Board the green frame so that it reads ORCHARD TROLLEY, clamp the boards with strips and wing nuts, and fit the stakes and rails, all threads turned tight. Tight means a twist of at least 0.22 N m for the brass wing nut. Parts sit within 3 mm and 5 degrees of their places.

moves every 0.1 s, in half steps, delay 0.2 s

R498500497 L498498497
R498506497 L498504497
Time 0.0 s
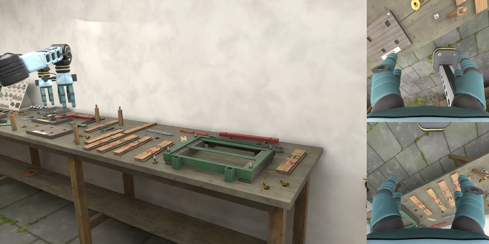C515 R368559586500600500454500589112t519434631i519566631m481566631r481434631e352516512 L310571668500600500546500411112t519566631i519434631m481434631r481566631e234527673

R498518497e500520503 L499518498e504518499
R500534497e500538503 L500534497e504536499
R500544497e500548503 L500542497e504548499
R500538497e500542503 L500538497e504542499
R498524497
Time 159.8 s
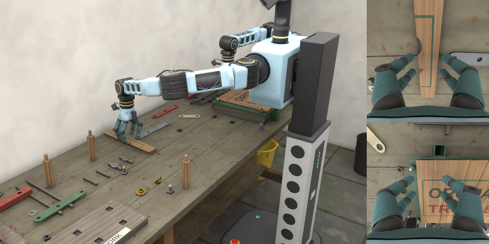C524 R554654695500600500559500581052t519466631i519535631m481534631r481467631e614597742 L443678609499600498563503577051t519534631i519466631m481467631r481534631e494602557

hold
hold
L502500499
Lt500494500i500506500m500506500r500495500
Lt500490500i500510500m500510500
L503498500t500495500i500505500m500505500r500495500
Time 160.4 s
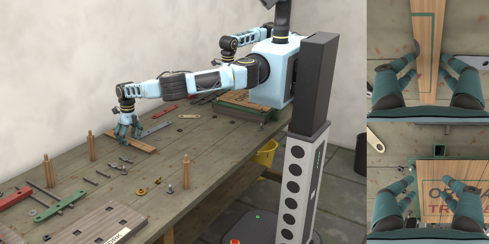C524 R554654695500600500559500581052t519466631i519535631m481534631r481467631e614597742 L442681609498600498563503577049t519533631i519467631m481467631r481533631e494603557

Lt500500499i500499500m500501500r500495500
Lt500496499i500504499m500504499r500496499
Lt500490498i500514497m500513497r500488497
Lt500485496i500523494m500522494r500480494
Lt500484495i500525492m500525492r500477493
hold
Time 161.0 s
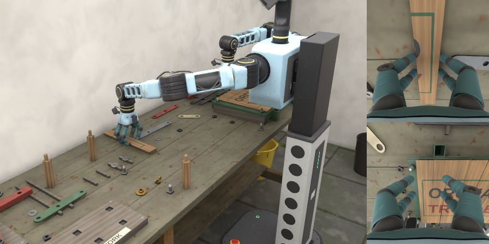C524 R554654695500600500559500581052t519466631i519535631m481534631r481467631e614597742 L442681609498600498563503577039t519527631i519472631m481473631r481528631e494603557

hold
hold
Lt500485496
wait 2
R506500508 L503488500
R511500520 L503480500
R519500544 L503466500
R529498566 L503456500
R538498590 L503432500
R546498606 L504412502e503470495
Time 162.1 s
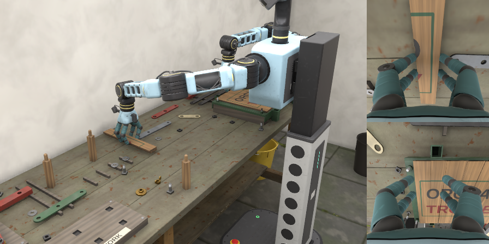C524 R555654699500600500559500581052t519466631i519535631m481534631r481467631e620597743 L442678609498600498563503577039t519527630i519472631m481472631r481528631e494602556

R547500611 L510390510e503462495
R545500605 L520382522
R538500590 L541402549
R531500572 L561432577500498500500
R523500551 L577464600
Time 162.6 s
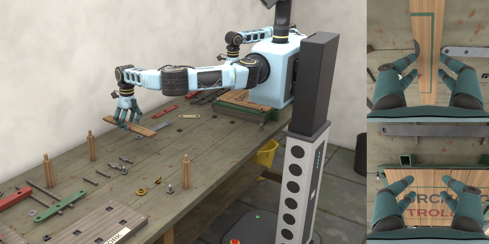C524 R564654720500600499559501581052t519466631i519535631m481534631r481467631e639598743 L444658611498600498563503577039t519527630i519472631m481472631r481528631e495595555

R516500533 L584484610
R509498518 L588494611
L591500612501500502500e483488569
L591500612
L588500611503498500500
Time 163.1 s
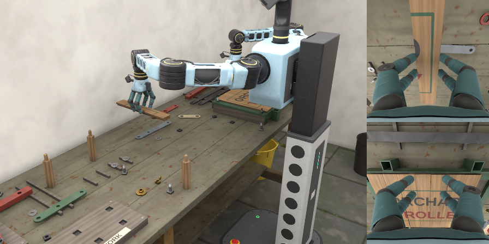C524 R568654729500600500559500581052t519466631i519535631m481534631r481467631e644599742 L460652632497600498562504578039t519527630i519472631m481472631r481528631e492593565

R502500499 L588500611
L588500611503498500500
L588498611
L588498611
L588498611e516494607
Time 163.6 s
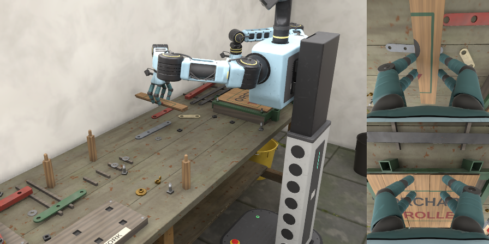C524 R568654730500600500559500581052t519466631i519535631m481534631r481467631e644599742 L478652656496600498562504579039t519527630i519472631m481472631r481528631e490591583

L587500610503498500500e524494611
L583498605
L577498597
L564498582
L554500565
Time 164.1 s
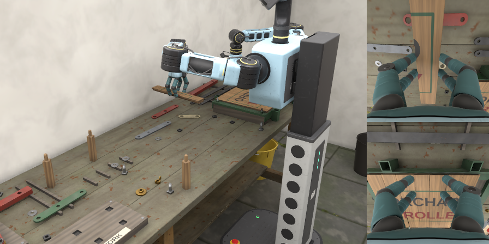C524 R568654730500600500559500581052t519466631i519535631m481534631r481467631e644599742 L498652682496600499561504579039t519527630i519472631m481472631r481528631e495590606

L538500544
L525498529501500502500
hold
hold
L502498499
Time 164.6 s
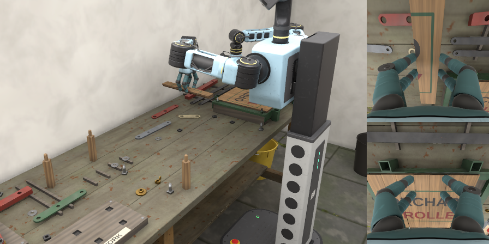C524 R568654730500600500559500581052t519466631i519535631m481534631r481467631e644599742 L506653692496600499561504579039t519527630i519472631m481472631r481528631e501591616

L500498497503500500500
hold
hold
L500498497
hold
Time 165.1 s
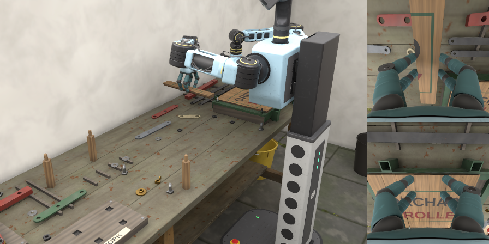C524 R568654730500600500559500581052t519466631i519535631m481534631r481467631e644599742 L506653692495600500561503579039t519527630i519472631m481472631r481528631e500591616

hold
L499498496
L498498494
hold
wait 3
B499498500
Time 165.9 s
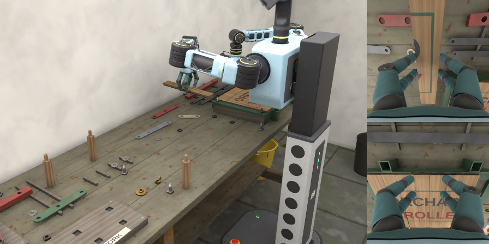C524 R568654730500600500559500581052t519466631i519535631m481534631r481467631e644599742 L506653692495600500561503579039t519527630i519472631m481472631r481528631e500591616

B495491500
B490481500
B484471500
B479462499
B475454499
B472448499
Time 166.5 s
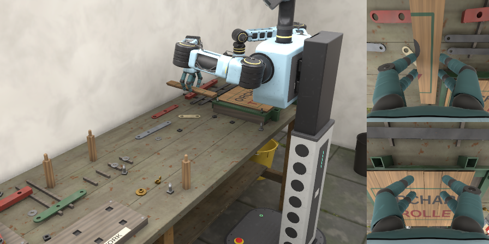C524 R579654735500600500559500581052t519466631i519535631m481534631r481467631e656599747 L517653697496600500561503579039t519527630i519472631m481472631r481528631e512591621

B470444499
B468441499
B468441499
B468442499
R500498497 B470445499
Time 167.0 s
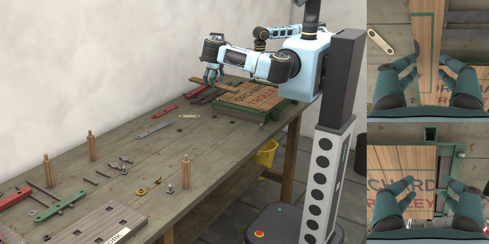C524 R608654748500600500559500580052t519466631i519535631m481534631r481467631e687599761 L545653710495600500561503579039t519527630i519472631m481472631r481528631e543591636

B472449500
B476455500
B480462499
B485471499
Lt500486497i500525492 B490481500
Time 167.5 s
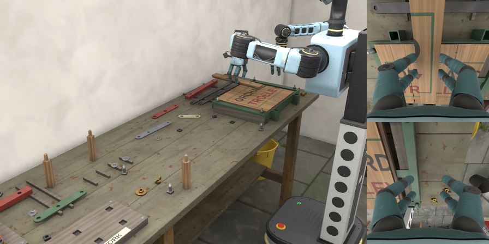C524 R637654761500600500560500580052t519466631i519535631m481534631r481467631e714599773 L574652723495600500561503579039t519527630i519472631m481472631r481528631e569591648

B495491500
B499493500
B500484500
B500470500
L511496507498500501500 B500458499
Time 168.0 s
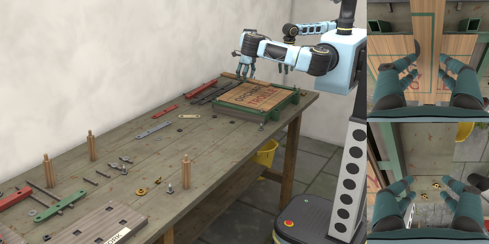C524 R644654764500600500560500580052t519466631i519535631m481534631r481467631e721599778 L581653727496600500561503579039t519527631i519472631m481473631r481528631e576591652

B500450499
B500447499
B500449499
L498500494 B500455499
B500464500
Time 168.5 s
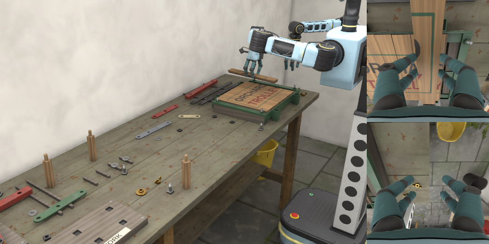C524 R660654785500600500560500580052t519466631i519535631m481534631r481467631e737599798 L597652747495600499561503579039t519527631i519472631m481473631r481528631e592591673

B500476500
hold
hold
hold
hold
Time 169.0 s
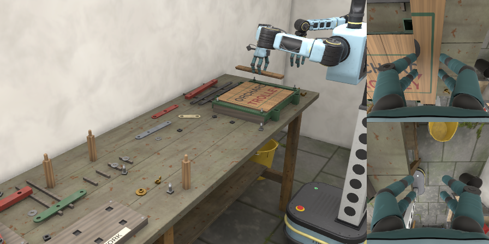C524 R668654795500600500560500580052t519466631i519535631m481534631r481467631e743599807 L605653758495600499562503579039t519527631i519472631m481473631r481528631e598591681

hold
hold
hold
hold
hold
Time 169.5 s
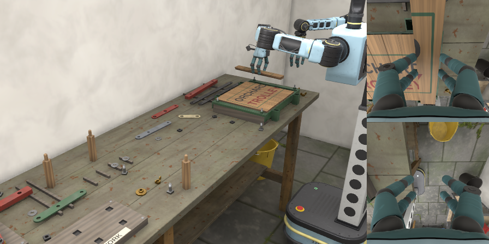C524 R668654795500600500560500580052t519466631i519535631m481534631r481467631e743599806 L605653758495600499562503579039t519527631i519472631m481473631r481528631e598591682

hold
hold
hold
hold
hold
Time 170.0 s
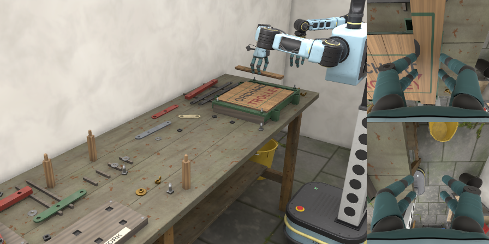C524 R667654795500600500560500580052t519466631i519535631m481534631r481467631e743599806 L605653758495600500562503579039t519527631i519472631m481473631r481528631e598591682

L508500491498500501500
L519504482495500504500
L538512465491498507500
L554518452489498511500
L564522442487498513500
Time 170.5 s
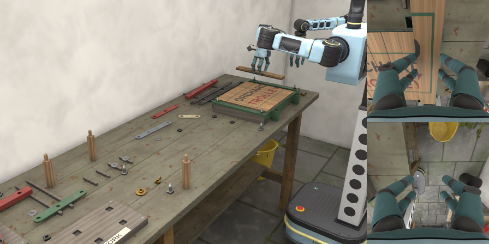C524 R667654795500600500560500580052t519466631i519535631m481534631r481467631e743599806 L607654755493600497561506579039t519527631i519472631m481473631r481528631e598591682

L564522442486498511500
L554526452487498510500
L540528466491498507500
L522534480
L513536490
